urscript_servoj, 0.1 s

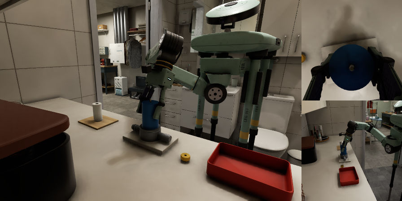R joints 66 110 -65 116 -81 89 58, 706 -18 112, 41 -1 -91, -4 -100 0, 56. Torso joints 601. Base. Camera 1092 362 297, -69 -67 -26, -70 72 0
servoj([1.1483, 1.9172, -1.1406, 2.0173, -1.4208, 1.5571, 1.0037])
rq_move(136)
set_torso([0.601])
set_base([0.000, 0.000, 0.0000])

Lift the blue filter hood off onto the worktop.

servoj([1.1447, 1.9212, -1.1277, 2.0057, -1.4133, 1.5697, 0.9987])
rq_move(148)
set_base([0.000, 0.000, 0.0001])
